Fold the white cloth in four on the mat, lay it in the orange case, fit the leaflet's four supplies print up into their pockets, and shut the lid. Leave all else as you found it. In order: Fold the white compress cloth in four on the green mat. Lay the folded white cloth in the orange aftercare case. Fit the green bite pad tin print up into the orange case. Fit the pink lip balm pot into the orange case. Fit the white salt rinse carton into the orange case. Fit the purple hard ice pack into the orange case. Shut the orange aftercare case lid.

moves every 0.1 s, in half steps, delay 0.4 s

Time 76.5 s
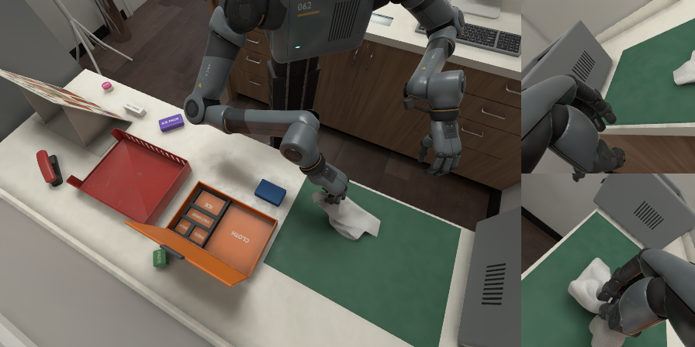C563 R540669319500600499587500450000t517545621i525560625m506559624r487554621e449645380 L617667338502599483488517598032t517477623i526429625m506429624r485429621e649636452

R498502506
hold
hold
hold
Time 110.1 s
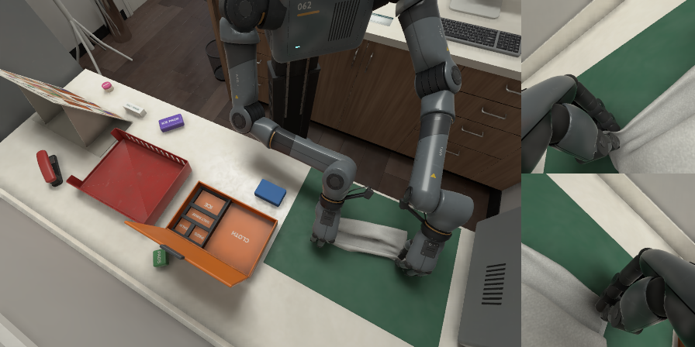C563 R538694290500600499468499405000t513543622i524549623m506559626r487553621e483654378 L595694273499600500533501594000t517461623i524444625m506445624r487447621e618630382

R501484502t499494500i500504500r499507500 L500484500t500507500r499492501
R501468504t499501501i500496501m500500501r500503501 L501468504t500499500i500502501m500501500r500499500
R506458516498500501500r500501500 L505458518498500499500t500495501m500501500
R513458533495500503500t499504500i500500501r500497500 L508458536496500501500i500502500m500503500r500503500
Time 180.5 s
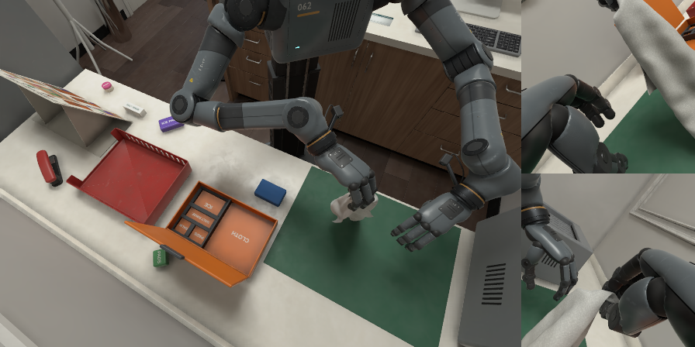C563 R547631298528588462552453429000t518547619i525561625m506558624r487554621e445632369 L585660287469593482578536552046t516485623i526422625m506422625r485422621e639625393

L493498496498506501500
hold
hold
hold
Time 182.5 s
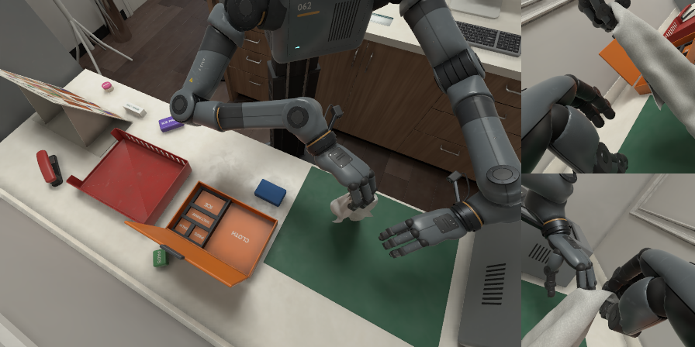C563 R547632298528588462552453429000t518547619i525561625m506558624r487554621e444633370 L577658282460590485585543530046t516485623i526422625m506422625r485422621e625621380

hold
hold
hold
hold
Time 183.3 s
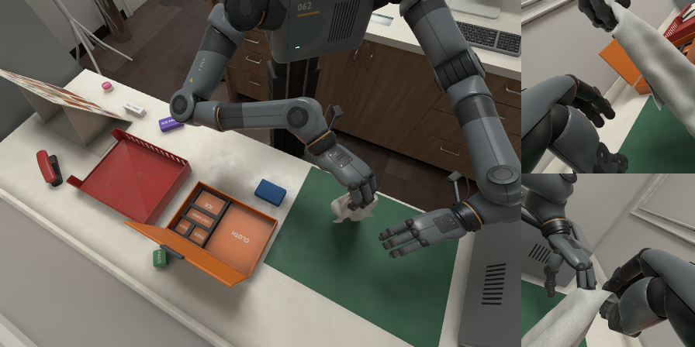C563 R547632298528588462552453429000t518547619i525561625m506558624r487554621e444633370 L577658282460590485585543530046t516485623i526422625m506422625r485422621e625621380

L499496512525480516500t500499500i500501500
L498496514524478517500r500502500
L498496514524478517500t500496500i500502500m500501500e523510521
L499496512525480516500t500498500r500502500
L499496512525480516500t500496500i500502500
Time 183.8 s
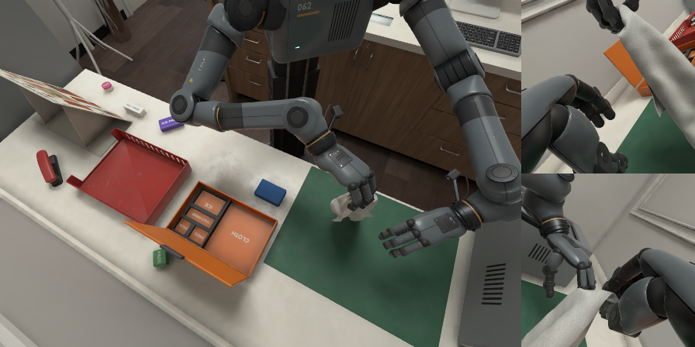C563 R547632298528588462552453429000t518547619i525561625m506558624r487554621e444633370 L576657283457589490581544538045t517484623i526423625m506422625r485422621e627622382

L498498514524478517500t501492499i500505499m500502500r500502500
L500496515524478517500t500499500i500501500m500500501
L500496515525480516500t500496500i500503500m500502500r500502500
L498498514525480516500t500503500i500499500
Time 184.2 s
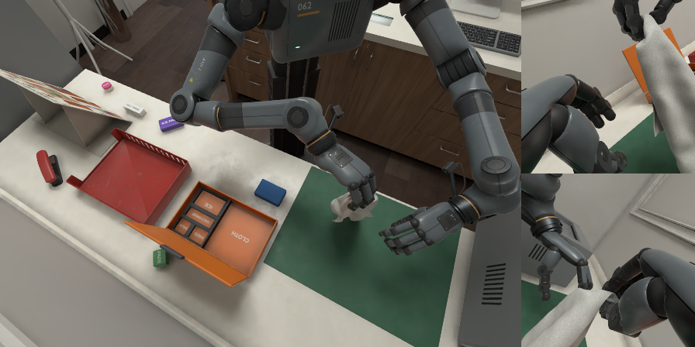C563 R547632298528588462552453429000t518547619i525561625m506558624r487554621e444632370 L576656286447585498568544558041t517482623i526424625m506424624r485424621e631624386

L496498513524480517500t500499500i500501500m500501500r500502500
L498496514524480517500t500495500i500503500m500502500
L498496514525480516500t500501500i500499500m500499500r500502500
L498498514525478516500t500497500i500502500m500502500
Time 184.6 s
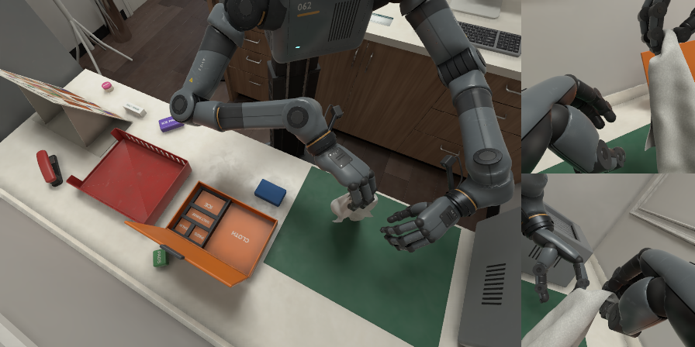C563 R547632298528588462552453429000t518547619i525561625m506558624r487554621e444632370 L575655289437577503552539576036t517478623i526427624m506425625r485426621e635627391

L498496514523478515500t500502500m500502500
L497498516523480515500t500498500i500501500m500501500r500501500
L498496514523482515500t500493499i500504500m500502500e521492521
L499500510516488511500t500501500i500500501
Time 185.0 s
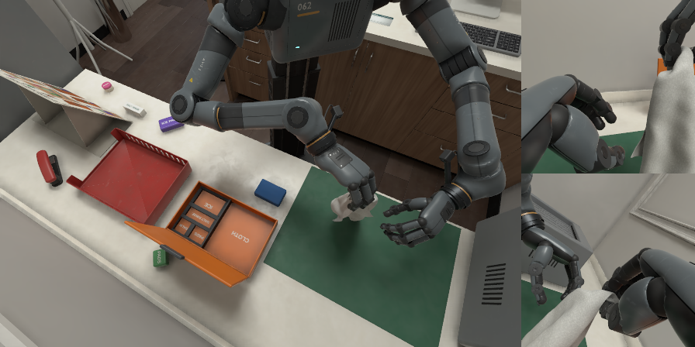C563 R547632298528588462552453429000t518547619i525561625m506558624r487554621e444632370 L574654292426567506532528590032t517476623i526428624m506426624r485428621e640629398

hold
Lt500505501i500498500
hold
L498500499
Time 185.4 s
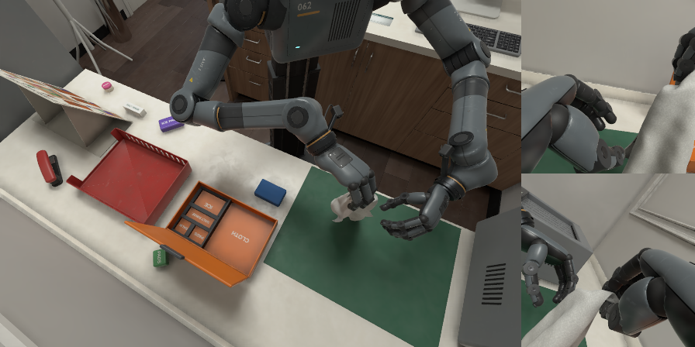C563 R547632298528588462552453429000t518547619i525561625m506558624r487554621e444632370 L574653295419558505517516597029t517474623i526430624m506428624r485429621e643628401

L490504497
L483508495
L478512496
L478512496
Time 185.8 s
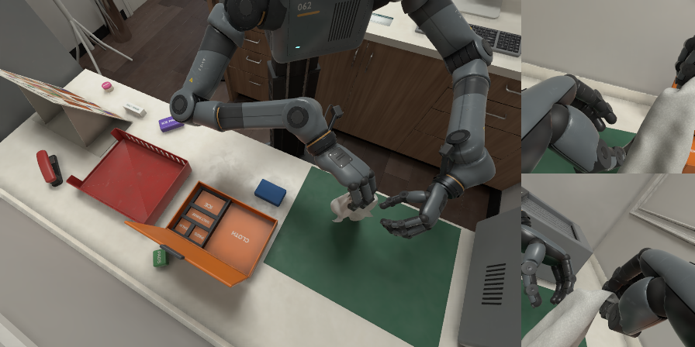C563 R547632298528588462552453429000t518547619i525561625m506558624r487554621e444632370 L574653295418556505515514598031t517477624i526430625m506429624r485429621e644628402

L478512496
L478512496
L480514496
L481512494
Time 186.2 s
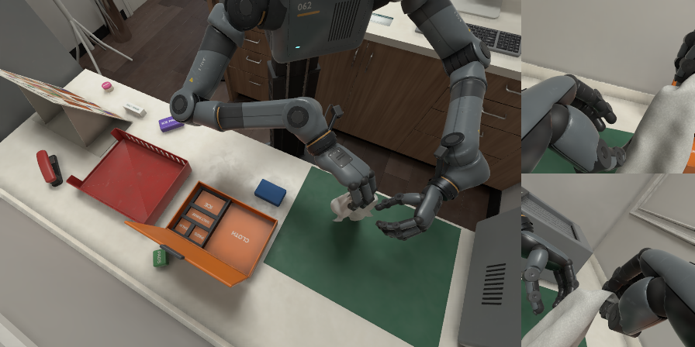C563 R547632298528588462552453429000t518547619i525561625m506558624r487554621e444632370 L570655294418556505515514598032t517477624i526429625m506429624r485429621e642629401

L488506497
hold
hold
hold
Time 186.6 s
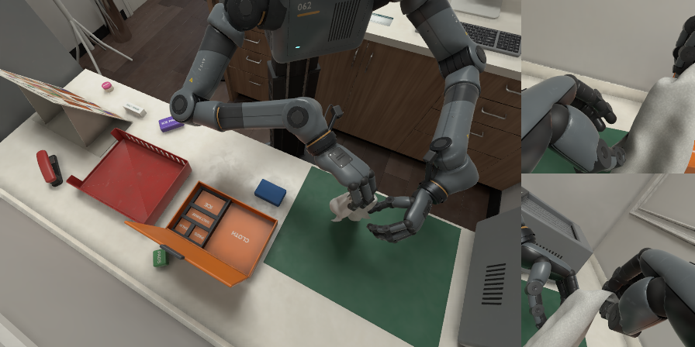C563 R547632298528588462552453429000t518547619i525561625m506558624r487554621e444632370 L566658293418556505515514598032t517477624i526429625m506429624r485429621e640630399

hold
hold
hold
hold
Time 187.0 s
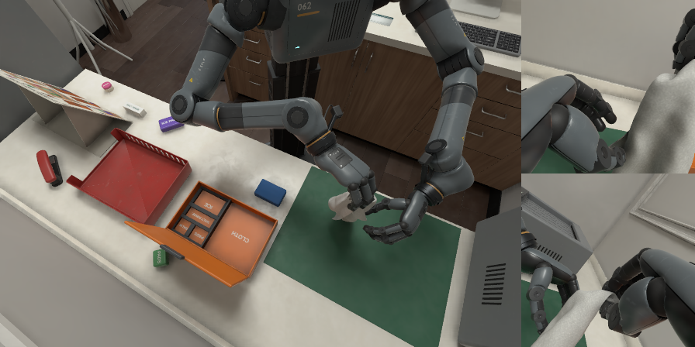C563 R547632298528588462552453429000t518547619i525561625m506558624r487554621e444632370 L564659293418556505515514598032t517477624i526429625m506429624r485429621e639630398

L499500502t500498500i500501500r500504500
L501500504t500492498i500504499m500502499r501506500
L500500506t500497500i500502500m500502500r500503500
L500500506t500496500i500504500m500504500r500505500
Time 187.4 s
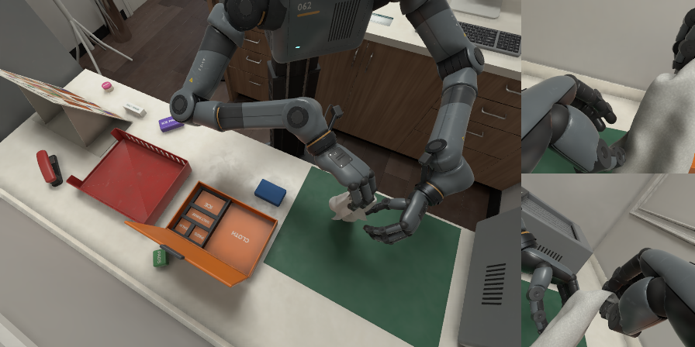C563 R547632298528588462552453429000t518547619i525561625m506558624r487554621e444632370 L564659293418557505515514598032t517477624i526429625m506429624r485429621e639630398

L501500504i500503501m500504501
L503502505t500497500i500504500m500504500r500505500
L503502505t500496500i500505500m500505500
L500500506t500496500i499506500m500505500r500505500
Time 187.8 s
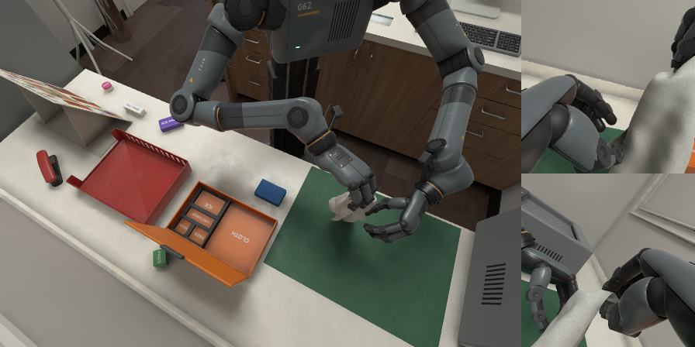C563 R547632298528588462552453429000t518547619i525561625m506558624r487554621e444632370 L564659294418556505515514598025t517472623i525432624m506430624r486434621e639630399

L500500506t500496500m500505500
L500502506t500496500i499506500m500505500r501506500
L501500504t500496500i499506500m500505500r501506500
L501500504t500496500i499506500m500505500r501506499
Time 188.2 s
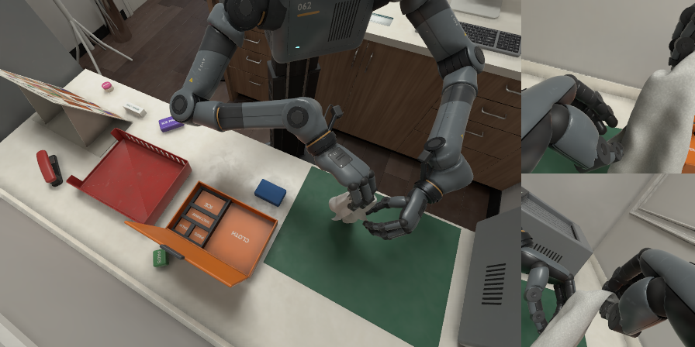C563 R547632298528588462552453429000t518547619i525561625m506558624r487554621e444632370 L565659295418557505515514598019t517470623i525436625m506435624r486438621e640631400

Lt500496500i499506500m500505500r501506499
L499500502t500496500i499507499m500505500r501506500
Lt500496500i499507499m500505500
L502498501499500498500t500495500m500505500
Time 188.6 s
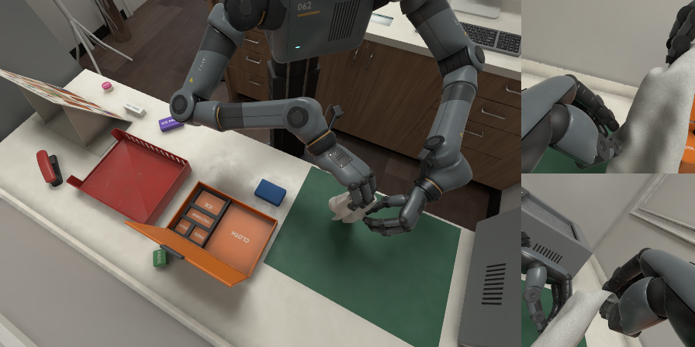C563 R547632298528588462552453429000t518547619i525561625m506558624r487554621e444632370 L565659296418557505515514598007t517466623i524443625m506441625r487444622e640631401

L509488498496506493500t500494500m500506500
L518476495494512486500t501492498i500506498m500502499
L525472493492514483500t503476491i499514495m500506497
L527472493493514481500t506463482i498521490m500510494
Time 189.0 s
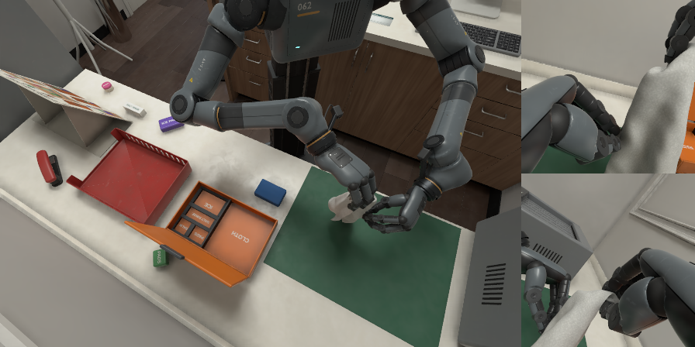C563 R547632298528588462552453429000t518547619i525561625m506558624r487554621e444632370 L565659296418557505515514598000t517463624i524448625m506447625r487451621e641631401

L524472495493514481500t507461479i498523488m500511494
L524472495491514481500
L524472497491514481500
L522474496492512483500t508466481
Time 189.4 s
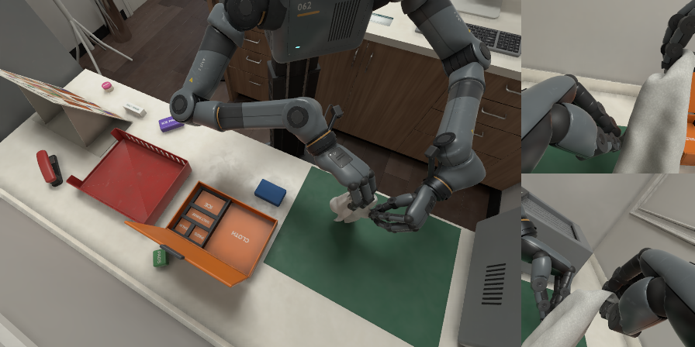C563 R547632298528588462552453429000t518547619i525561625m506558624r487554621e444632370 L569655295425565508525517595000t516458624i524453624m506451624r487452621e642626398

L513484498497508491500t503502501i500496501m500499500r500496500
hold
Lt503500500m500500499
Lt503493498i500503499m500502499
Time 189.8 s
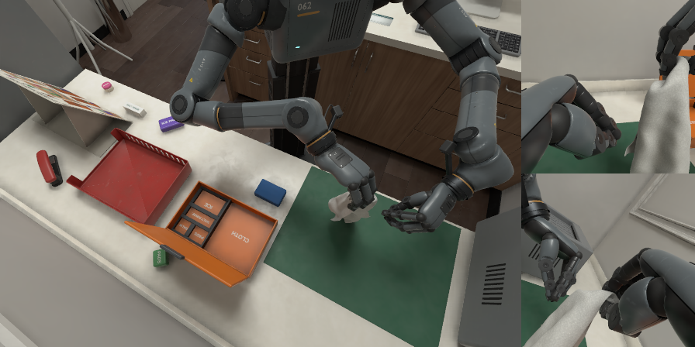C563 R547632298528588462552453429000t518547619i525561625m506558624r487554621e444632370 L574650294434575511535518592000t514456623i523453624m506450625r487452621e643622396

Lt503490497i500505498m500503498
Lt502492497i500504498m500502498
Lt501498499i500501499m500501499
Lt501500500i500499500m500500499
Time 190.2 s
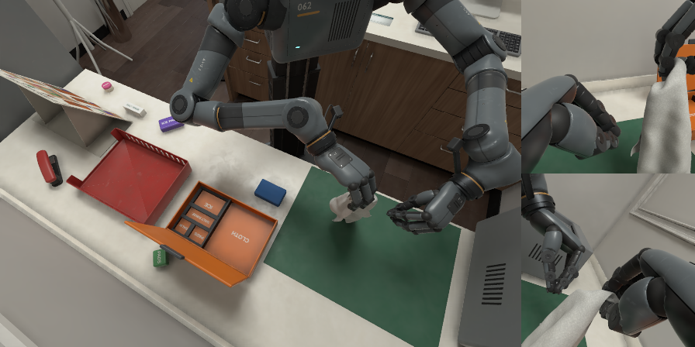C563 R547632298528588462552453429000t518547619i525561625m506558624r487554621e444632370 L576648294438577512539518590000t515458624i524449625m506449625r487449621e643620395

Lt501498499i500501500m500501500
L506500502497500495500t501498499i500501500
L518504509491500487500t501503499i500497500m500497500r500496500e517486511
L531508515487498480500t501505500i500496500m500496500
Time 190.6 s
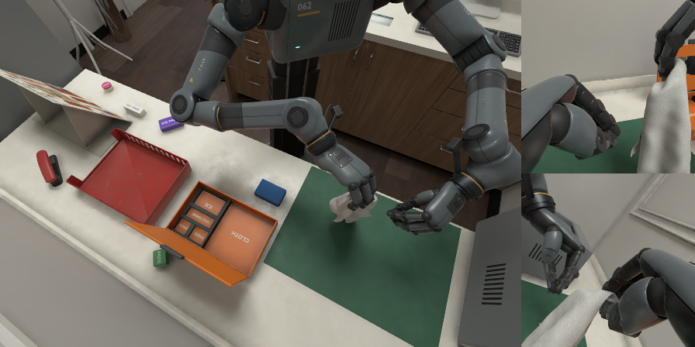C563 R547632298528588462552453429000t518547619i525561625m506558624r487554621e444632370 L576648294438577512539518590000t515457623i524449625m506448625r487448621e643620395

L538510520485498475500t501512500i501489500m500492499r499490500
R503498503500504500500 L541512523483498472500t500506501i501495500m500495500r500496500
R509492505500518500500 L540518528483498472500t500508500i501492500m500492500r499492500
R512488508500532500500 L540522533483498472500t500503500i500496500m500495500r500497500
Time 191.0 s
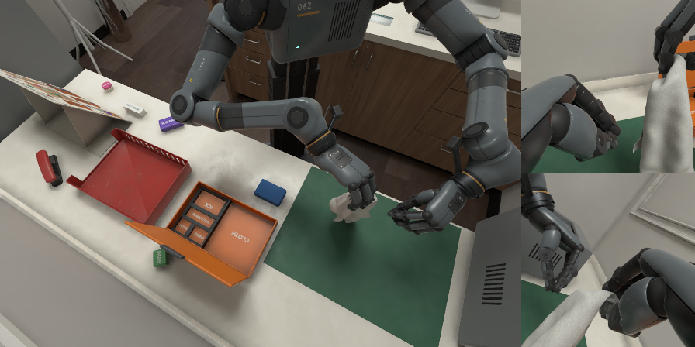C563 R547632298528588462552453429000t518547619i525561625m506558624r487554621e444632370 L578649295441580510540518590000t515458623i524448625m506448625r487448621e645619396

R514486508500536500500 L544530540483498472500t501508500i501492500m500491500r499492500
R516486509500536500500 L545534546483496474500t501511500i501489500m500488500r499490500
R516486509500536500500 L541540552482496476500t501515501i501486500m500485501r499485500
R516486511500536500500 L535540550484498477500i501489500m500489500r499489500
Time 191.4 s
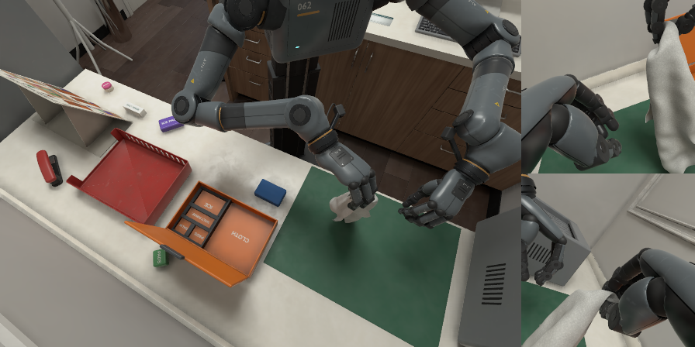C563 R548631298526588460548453426000t518547619i525561625m506558624r487554621e447634369 L587652299459591498543521588011t516467623i525440625m506441624r486440621e651615403

R516488509499536502500e565500471 L529534544487498481500t500507500m500494500r499493500
R515490506501536502500e565494471 L520522531491498487500
R515490506502536501500 L511512514
R514500502502534501500
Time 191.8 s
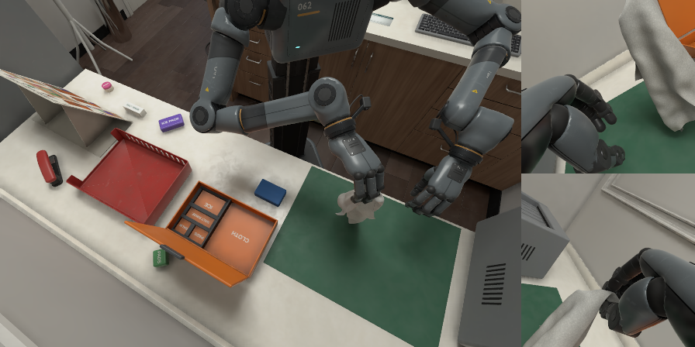C563 R551628300513588454524453415000t518547619i525561625m506558624r487554621e463639364 L598660310480597484545524586039t517481624i526426625m506425625r485426621e659615420

R512522489506528500500
R507542477508522500500
R503554470511516499500
R499558466511512499500
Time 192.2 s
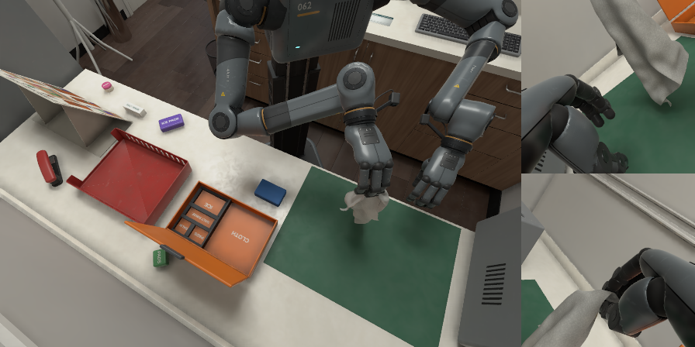C563 R554626302502588453504453412000t518547619i525561625m506558624r487554621e473638360 L602664315488597478546525585047t517485623i526422625m506422624r485422621e660615425

R496560463511510499500e503504505
R490560462511508497500e497504503
R485560460511506497500e494506505
R481558459511506497500e494506505
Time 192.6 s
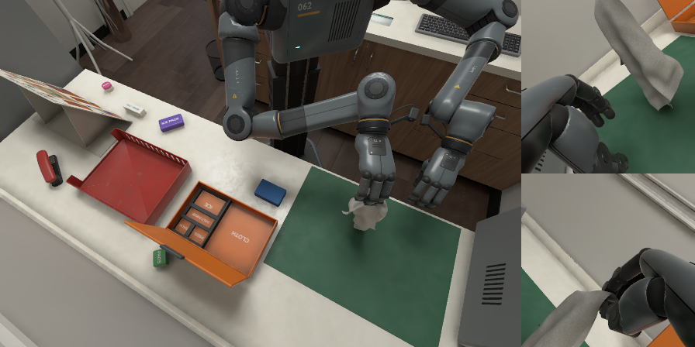C563 R555634298494591458488458410000t518547619i525561625m506558624r487554621e481639360 L602664315488597479546525585047t517485623i526422625m506422624r485422621e660615425

R477556458511506497500
R477556458511506497500
R479556458511506497500
R480554461511504497500
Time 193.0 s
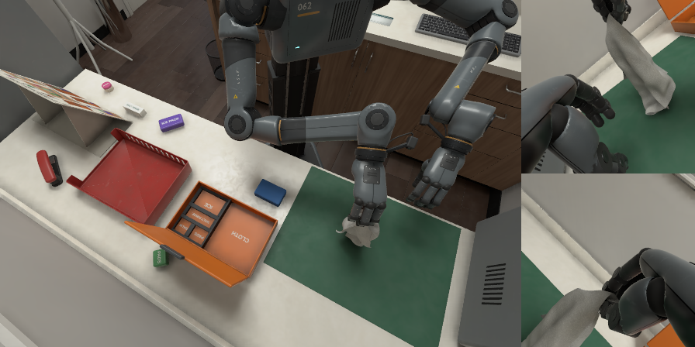C563 R553647290493594467481466408000t518547619i525561625m506558624r487554621e482640361 L602664315488597479546525585047t517485623i526422625m506422624r485422621e660615425

R480552463511504497500
R479552467509504497500
R476550470509504497500
R467544478507502498500
